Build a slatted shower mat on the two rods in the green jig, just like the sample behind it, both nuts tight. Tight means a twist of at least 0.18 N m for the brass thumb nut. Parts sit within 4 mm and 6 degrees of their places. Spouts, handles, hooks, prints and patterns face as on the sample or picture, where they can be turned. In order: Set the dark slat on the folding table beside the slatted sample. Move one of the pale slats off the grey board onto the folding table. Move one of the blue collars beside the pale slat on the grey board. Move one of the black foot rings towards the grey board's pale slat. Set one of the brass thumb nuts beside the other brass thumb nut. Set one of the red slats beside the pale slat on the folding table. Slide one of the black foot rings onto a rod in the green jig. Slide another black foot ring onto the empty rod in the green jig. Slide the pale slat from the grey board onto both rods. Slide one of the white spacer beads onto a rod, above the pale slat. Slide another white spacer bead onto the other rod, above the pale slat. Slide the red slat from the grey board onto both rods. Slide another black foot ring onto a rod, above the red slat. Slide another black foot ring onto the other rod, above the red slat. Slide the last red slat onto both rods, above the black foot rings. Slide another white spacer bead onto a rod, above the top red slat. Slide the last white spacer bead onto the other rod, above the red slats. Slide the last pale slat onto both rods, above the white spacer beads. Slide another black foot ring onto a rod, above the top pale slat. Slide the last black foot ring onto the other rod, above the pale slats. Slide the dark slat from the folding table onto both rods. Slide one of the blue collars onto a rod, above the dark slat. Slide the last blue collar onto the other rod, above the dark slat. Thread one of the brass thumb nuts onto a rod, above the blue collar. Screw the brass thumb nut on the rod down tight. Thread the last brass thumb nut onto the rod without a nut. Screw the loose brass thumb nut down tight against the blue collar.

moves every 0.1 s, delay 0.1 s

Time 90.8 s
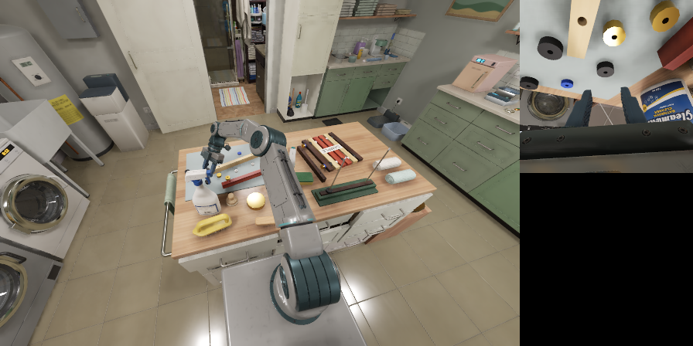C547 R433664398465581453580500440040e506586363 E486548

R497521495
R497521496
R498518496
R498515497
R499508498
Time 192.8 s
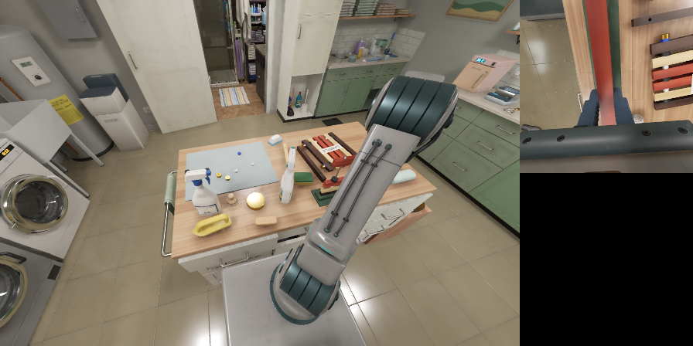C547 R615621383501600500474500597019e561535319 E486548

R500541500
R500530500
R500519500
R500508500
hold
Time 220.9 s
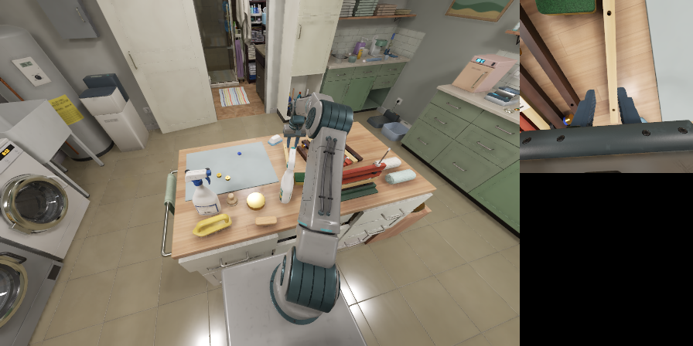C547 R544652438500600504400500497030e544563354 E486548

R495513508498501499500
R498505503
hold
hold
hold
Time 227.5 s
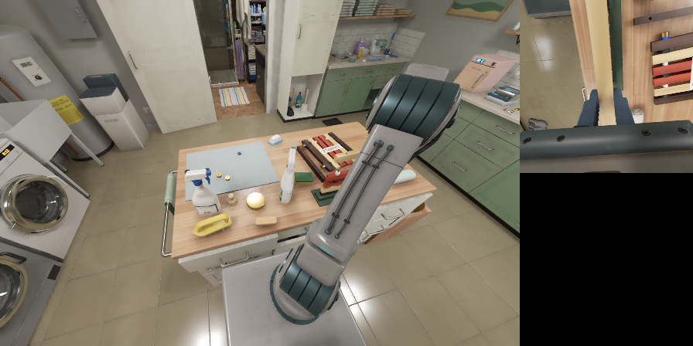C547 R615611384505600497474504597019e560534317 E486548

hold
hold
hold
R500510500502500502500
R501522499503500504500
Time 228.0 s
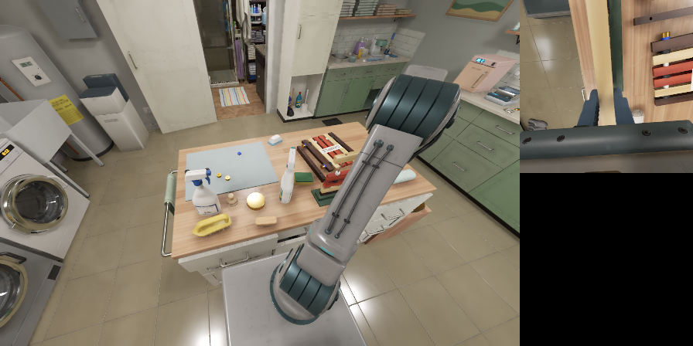C547 R615613384504600498474503597019e560534317 E486548

R501533499502500504500
R500536500
R500530500
R500519500
R500509499
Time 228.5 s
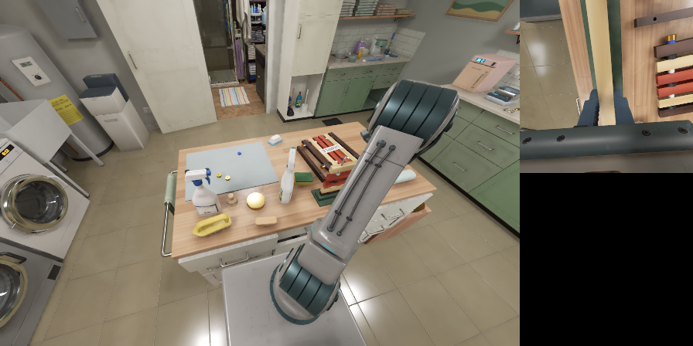C547 R615629383500600500474500597019e564537320 E486548

hold
hold
hold
R500499500500500500521
hold
hold
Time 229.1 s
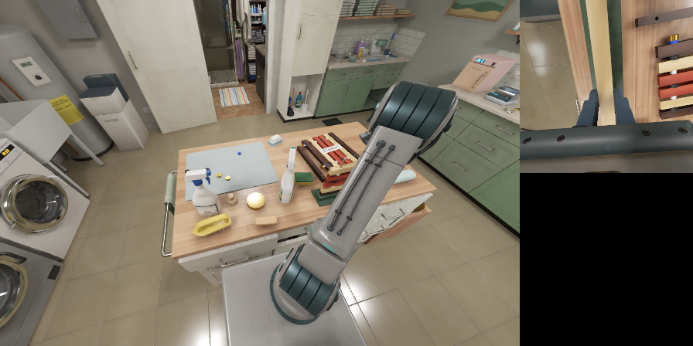C547 R615630383500600500474500597036e564538321 E486548

hold
R500494500
R500482500
R493475503501497500500
R480476509503492500500
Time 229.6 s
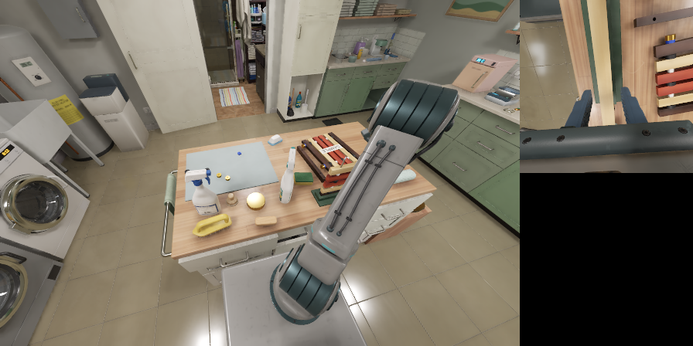C547 R615625383500600500474500597040e563537320 E486548

R468482516504488501500
R459490520505484501500
R455496522506482501500
R453498522506481501500
R452498522506481502500
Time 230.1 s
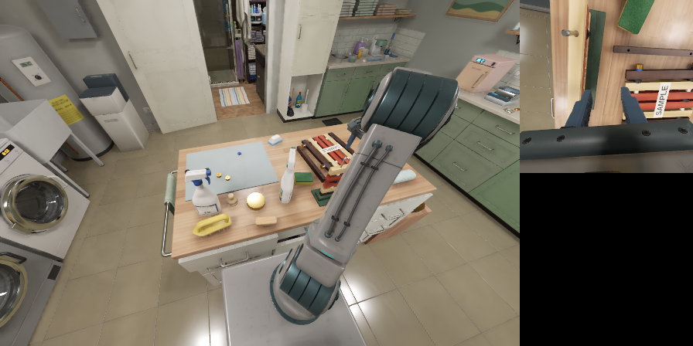C547 R596619393498600509450491586040e556532316 E486548

R451498523506482502500
R449498523506482502500
R448498521506482501500
R449498519506481501500
R451498518506481502500
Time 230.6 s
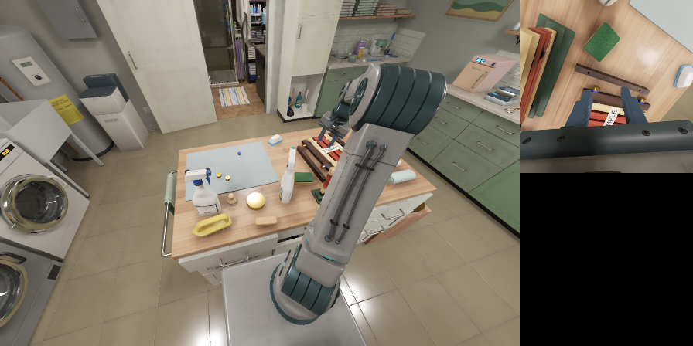C547 R569618405491598518424482562040e550530316 E486548

R452499516506482502500
R452499514507482502500e497500501
R452499512507481501500
R455499511506481501500
R456499509506482502500
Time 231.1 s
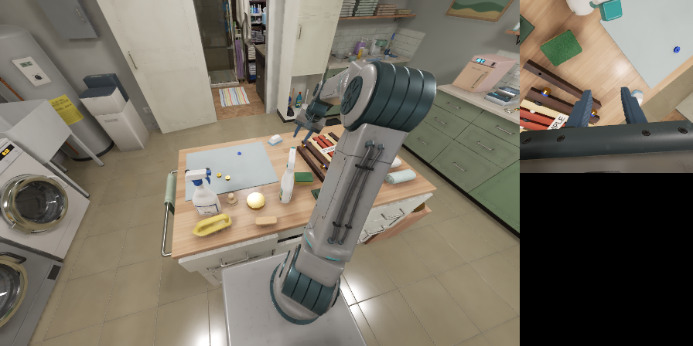C547 R543617413482595524408475530040e547530317 E486548

R456500507506482502500
R457502505506482502500
R456504505506481502500
R455506504506481501500
R453508503506482501500
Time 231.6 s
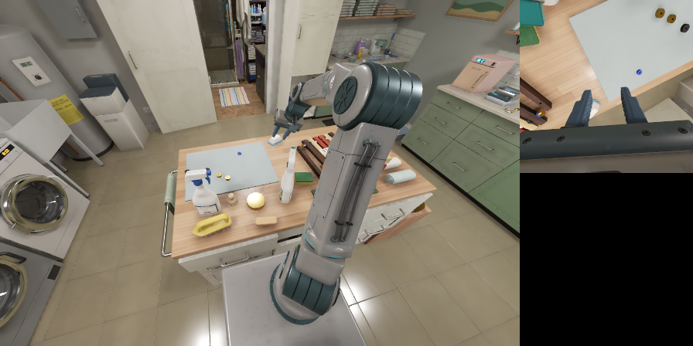C547 R520618416470592526405471494040e545531320 E486548

R451510502506482502500
R450512502506481502500
R450515502507481501500
R448517501507482501500
R447519499506482502500
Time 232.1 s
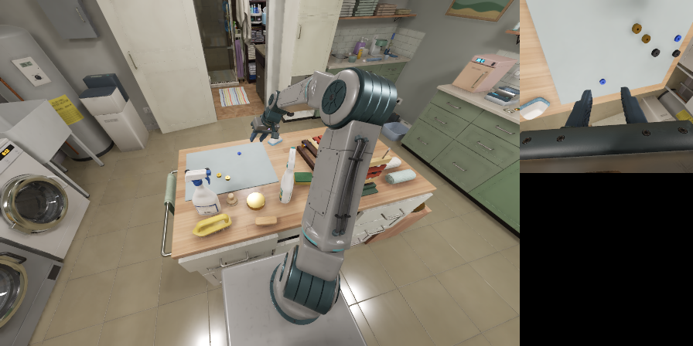C547 R493625417460589524413472459040e543535327 E486548

R448520499506482502500e496518525
R450520499506482501500
R452520499506482501500
R452520498506482502500
R453520498506482502500
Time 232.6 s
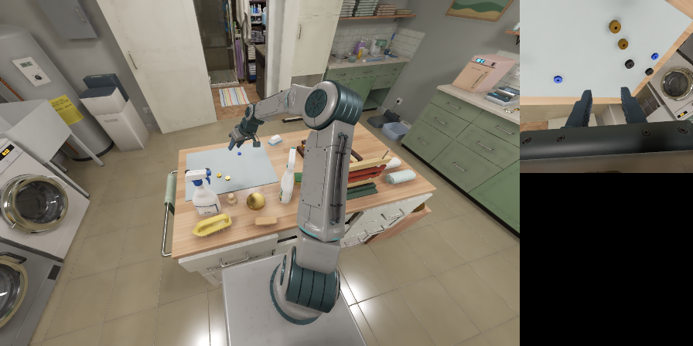C547 R466636417451585518433476430040e539545340 E486548

R454520498506482502500
R453520498506481501500
R453520498506481501500
R454519498507482502500
R454519498507482502500
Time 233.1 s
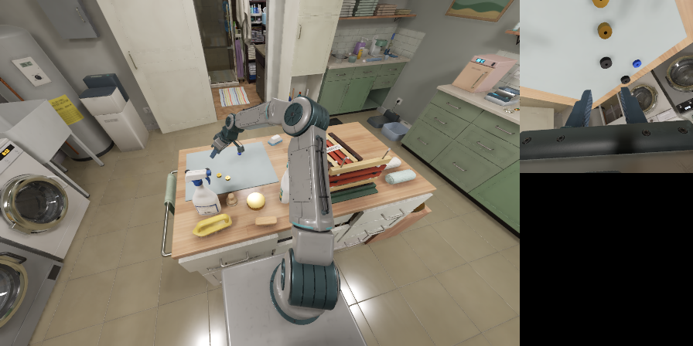C547 R441647416444583508462484409040e529559353 E486548

R454519498506482501500
R453520498506482501500
R453520498506482502500
R455519498506482502500
R458519498506483501500
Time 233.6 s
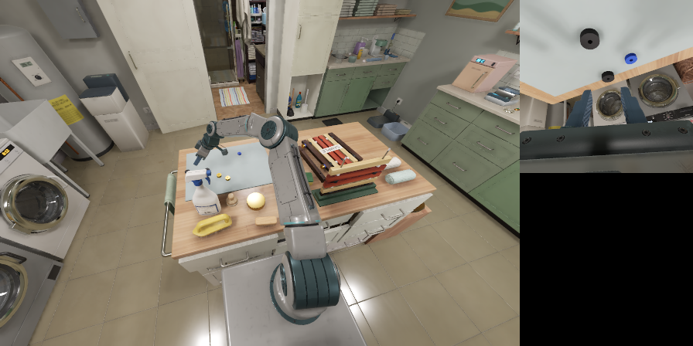C547 R416657415441581498495494400040e514578362 E486548

R464516498505486501500
R474511499504490501500
R486505500502495501500
hold
R500500500
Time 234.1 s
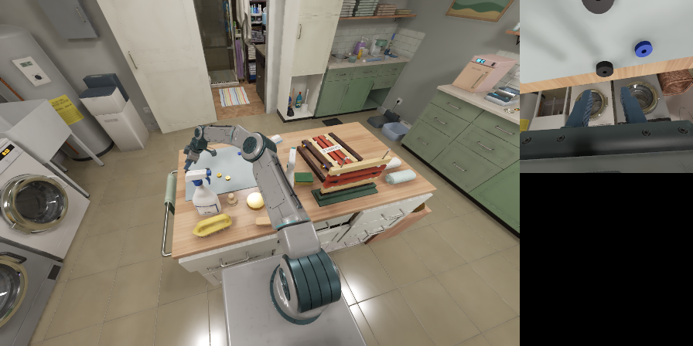C547 R402664415441581492515500401040e499593363 E486548

hold
hold
R498508499
R496516499
R494522499
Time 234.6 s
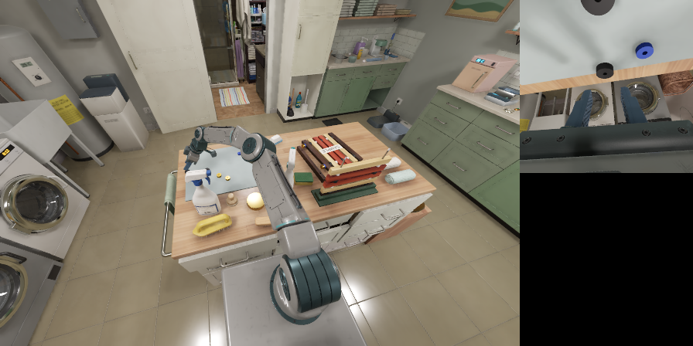C547 R401666415441580492515500401040e499594363 E486548

R495521500
R496518500
R497514500
R498508499
R499503499
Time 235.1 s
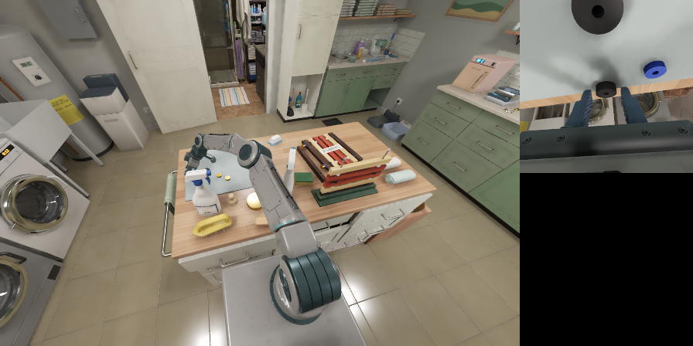C547 R399675414441580492515500401040e495601363 E486548

R500500500
hold
R500500500500499500478
hold
hold
hold
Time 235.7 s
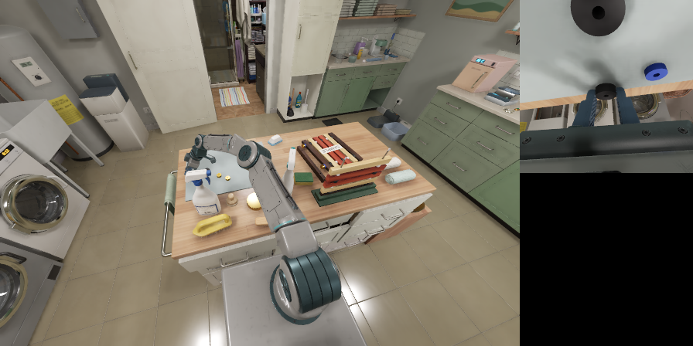C547 R399676414441580491515500401027e495602363 E486548

R501497500
R501487500
R503476500500501500500
R516468499501504500500
R530464498501508500500
R541462497500510500500
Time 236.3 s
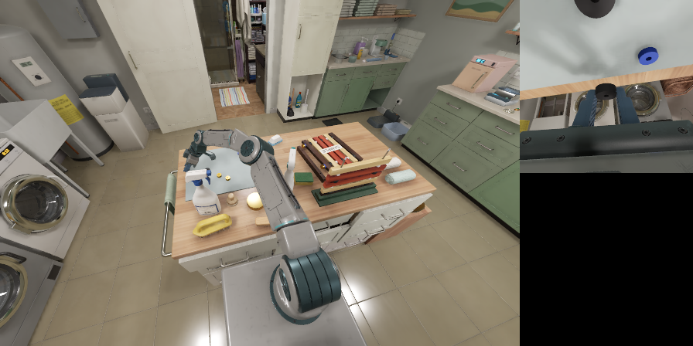C547 R401667414441581493513501401027e499593363 E486548

R543463495500510500500
R543465496500510500500
R544465496500511499500
R544465496500511499500
R544465495500511500500
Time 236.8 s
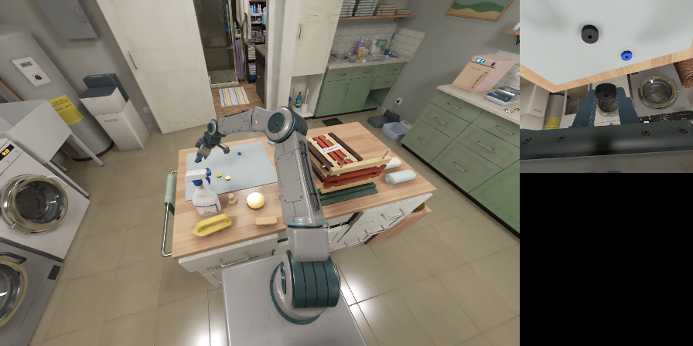C547 R424648412441580506493502400027e520566357 E486548

R544464496500510500500
R544464497500510500500
R543465496500510499500
R543465496500511499500e525471467
R545466496500511500500e525474465
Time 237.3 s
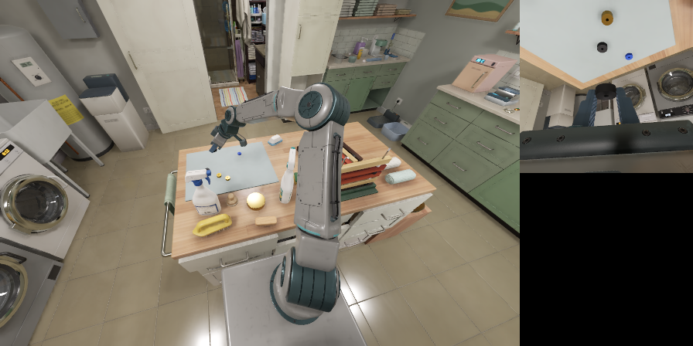C547 R447629410444580518473503404027e536546342 E486548

R547468496500510500500
R547470496500510500500
R548472496500511500500
R551475495500511500500
R553479495500511500500
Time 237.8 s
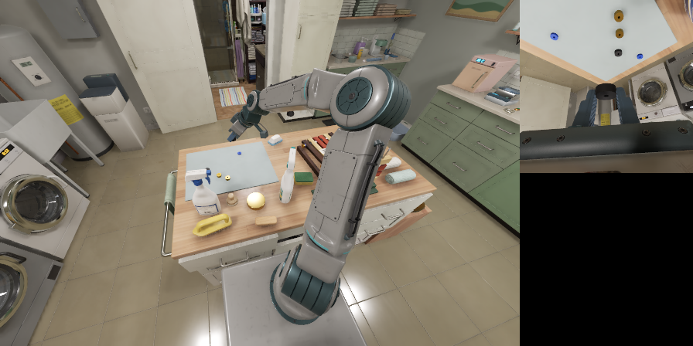C547 R472612408449580530454503411027e547533322 E486548

R553483495500511499500
R554487495500512499500
R555491495500512500500
R557495495501512500500
R558498495501512499500
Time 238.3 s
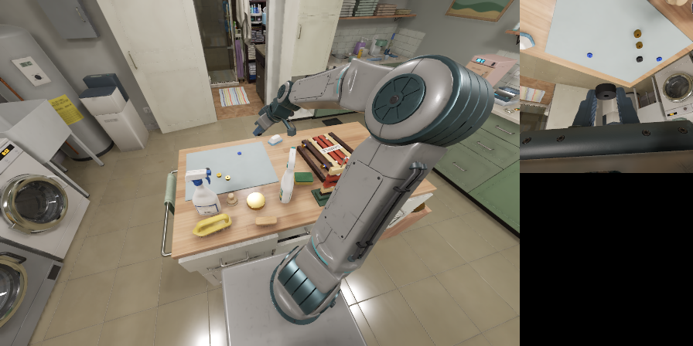C547 R501603405456581540436504423027e552525303 E486548

R557499494500512499500
R556500494500511500500
R557500494500511500500
R558500494500511500500
R557500494500511499500
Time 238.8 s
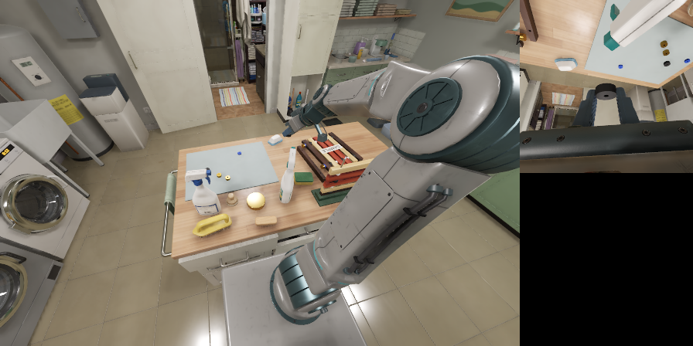C547 R532603401466580549421505438027e553522291 E486548

R557501494501511499500
R558501494501511500500
R558500494500511500500e515503493
R558500494500510499500
R557500494500510499500
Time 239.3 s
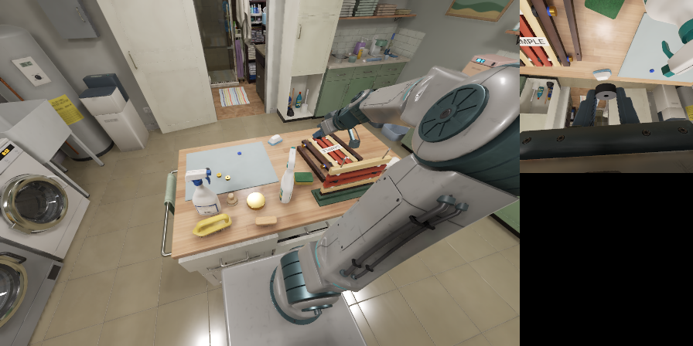C547 R563603398477580556411505455027e558523286 E486548

R556500494501511500500
R557500494501511500500
R558500493500511499500
R557501493500511499500
R557500494501511499500
